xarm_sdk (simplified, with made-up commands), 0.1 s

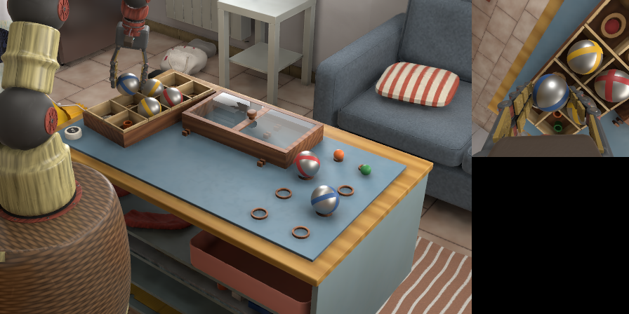R 646 326 121, -11 13 -99, 59 -79 -17, 69. Base. Camera -671 -1022 1045, 68 49 -54, 58 -81 0
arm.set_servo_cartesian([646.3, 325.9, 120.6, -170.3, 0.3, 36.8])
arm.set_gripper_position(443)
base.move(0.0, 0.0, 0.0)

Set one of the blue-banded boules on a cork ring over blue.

arm.set_servo_cartesian([647.2, 324.5, 119.1, -170.2, -0.1, 36.7])
arm.set_gripper_position(380)
